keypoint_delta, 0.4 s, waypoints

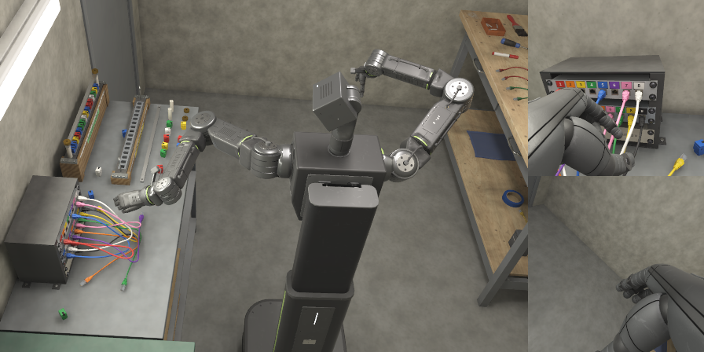R 465 1235 1717, 0 100 0, -2 0 100, 81, tips 13 -10 103, 18 89 104, 3 90 105, -11 90 102, -24 88 86. L -357 1405 1232, -42 77 48, 86 17 48, 10, tips 12 -23 104, 13 -55 106, 6 -36 62, -9 -34 55, -18 -33 50. Base. Camera 1588, 6 71 70, 100 -8 0

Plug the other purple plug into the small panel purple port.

R500499497500500501500499501 L517558524550511502534509520t499500500i500500499m500500500r500500499l500500500 B500500500
